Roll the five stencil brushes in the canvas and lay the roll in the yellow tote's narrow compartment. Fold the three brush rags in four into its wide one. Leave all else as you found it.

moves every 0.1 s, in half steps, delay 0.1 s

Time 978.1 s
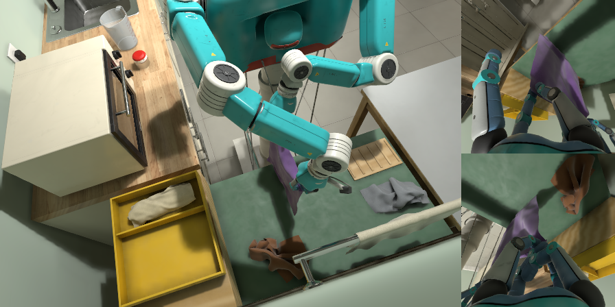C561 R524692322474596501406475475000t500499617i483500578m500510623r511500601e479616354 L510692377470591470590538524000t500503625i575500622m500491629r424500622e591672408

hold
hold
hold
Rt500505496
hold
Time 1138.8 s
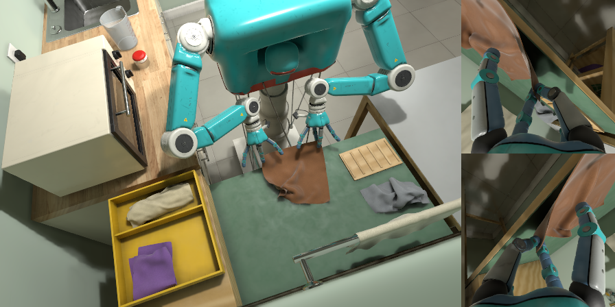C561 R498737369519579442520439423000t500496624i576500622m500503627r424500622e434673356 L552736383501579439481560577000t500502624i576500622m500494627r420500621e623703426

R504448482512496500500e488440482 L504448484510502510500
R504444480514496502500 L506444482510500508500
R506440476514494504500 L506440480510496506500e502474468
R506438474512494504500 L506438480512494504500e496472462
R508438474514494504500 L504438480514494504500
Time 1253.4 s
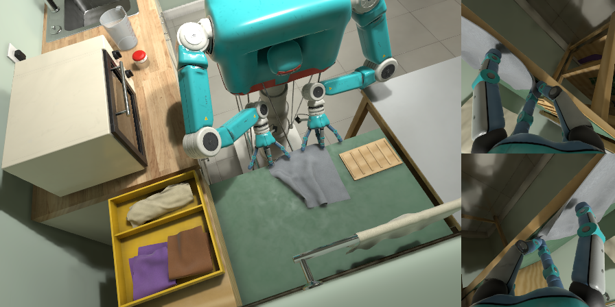C561 R505750371518572433518430431000t500499623i576500622m500505627r416500618e453680358 L557750388513572432487570570000t500506626i575500622m500494628r424500622e618716450

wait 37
R498498501
R494498507t500515489i502500499m500469479r498500498
R490498512t500505495i510500494m500484489r496500497
R488498513498500499500t500494499i512500494m500501496r492500494
R488496513t500492500i515500490m500505496r491500493
R493494510500500500500i513500491r492500494
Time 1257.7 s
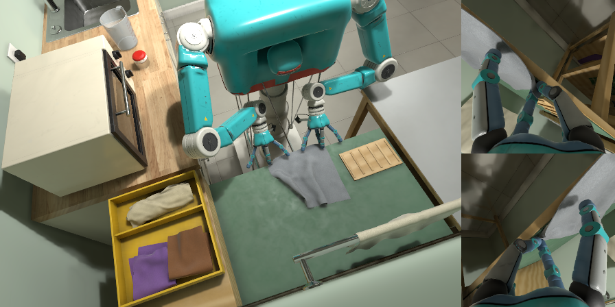C561 R503749374518571432518430431000t500495622i588500615m500506625r413500616e452682358 L557750388513572432487570570000t500506626i575500622m500494628r424500622e618716450

R496492505504500501500i508500493
R499478502510500503500i507500494r495500496e497478489
R501464496513500504500i503500497e493464481
R502466492517500505500i503500497e487458480
R505472489519500506500r497500497
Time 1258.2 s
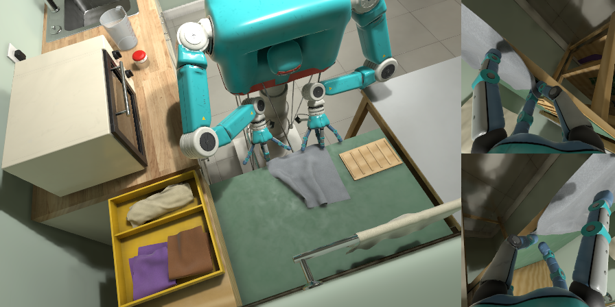C561 R503745374516577438520436426006t500491623i595500610m500510623r409500613e450675355 L557750388513572432487570570000t500506626i575500622m500494628r424500622e618716450

R513478485519500506500r497500497
R520484483520500504500
R523490479518500503500
R520492481513500504500
R512494489508500502500
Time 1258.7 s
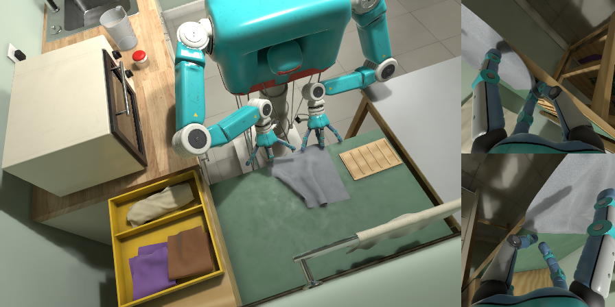C561 R507741369513587453522451416006t500491623i596500608m500510623r409500613e448666352 L557750388513572432487570570000t500506626i575500622m500494628r424500622e618716450

R505496497
hold
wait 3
R499500502
hold
hold
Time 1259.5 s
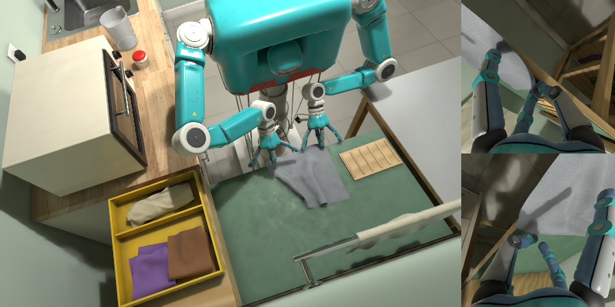C561 R508741368512588455523453415006t500491623i596500608m500510623r409500613e448666352 L557750388513572432487570570000t500506626i575500622m500494628r424500622e618716450

hold
R502506492
R504516485
R504518485
R504516487e504502501
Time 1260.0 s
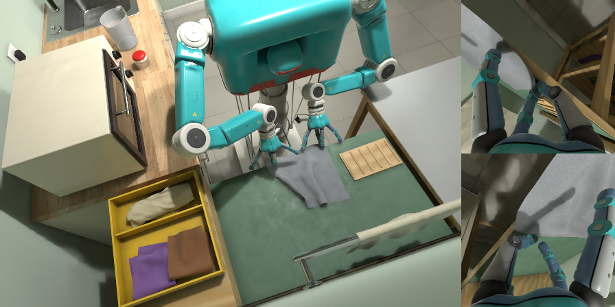C561 R509744366512588454523453415006t500491623i596500608m500510623r409500613e448667352 L557750388513572432487570571000t500506626i575500622m500494628r424500622e618716450

R504516487
R503516488
R502514492
R501512496
R501512498
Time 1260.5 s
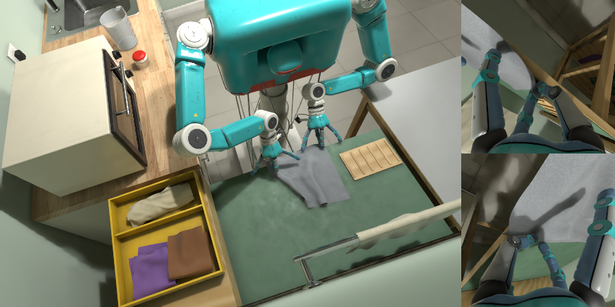C561 R509749363512588455523453415006t500491623i596500608m500510623r409500613e448669353 L557750388513572432487570570000t500506626i575500622m500494628r424500622e618716450

R501512498
R500508500
R499504502
R496502505
R495502509t500498501
